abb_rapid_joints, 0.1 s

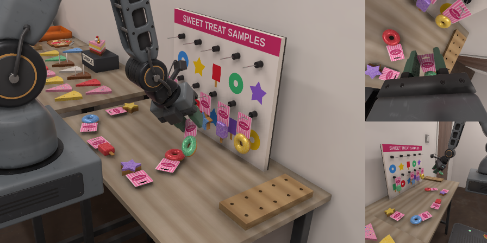R joints 1 25 143 0 -27 -46, 452 -9 159, 64 -2 -77, 53 -72 45, 33. Torso joints 542. Camera -63 -700 571, 52 73 -43, 82 -57 3
MoveAbsJ [1.2,24.7,142.6,0.5,-27.0,-45.7], vmax, fine, tool0;
g_MoveTo 32.9;
Set_torso [541.5];

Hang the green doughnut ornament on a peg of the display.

MoveAbsJ [-0.2,23.0,144.0,1.5,-33.5,-39.2], vmax, fine, tool0;
g_MoveTo 29.4;
